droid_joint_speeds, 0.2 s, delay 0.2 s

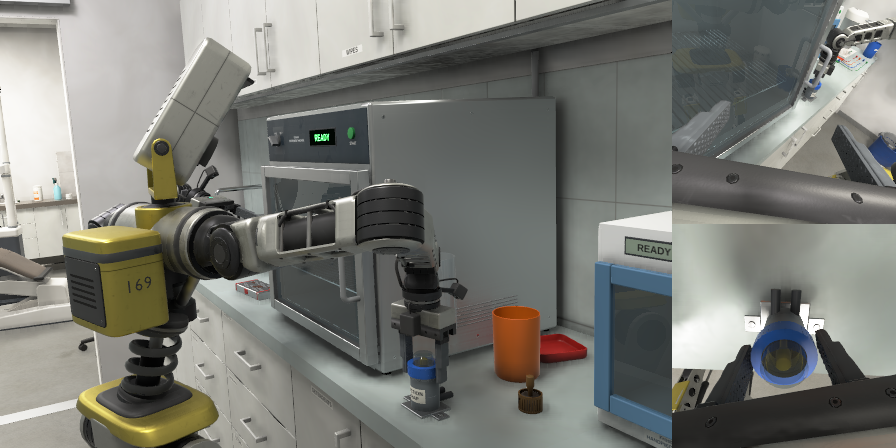R joints 0 103 -18 125 -89 68 36, 304 -386 72, 0 1 -100, -6 -100 -1, 66. L joints 22 43 14 138 -73 81 -11, 323 140 310, 26 -91 -33, -95 -29 5, 110. Torso joints 454. Base. Camera -531 -997 499, 71 69 -15, 69 -72 -6

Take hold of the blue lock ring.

[-0.08, 0.08, 0.03, 0.00, 0.04, -0.09, 1.97, 0.83, 0.01, 0.00, 0.00, 0.00, 0.00, 0.00, 0.01, 0.00, -0.002, 0.000, 0.000, 0.00]
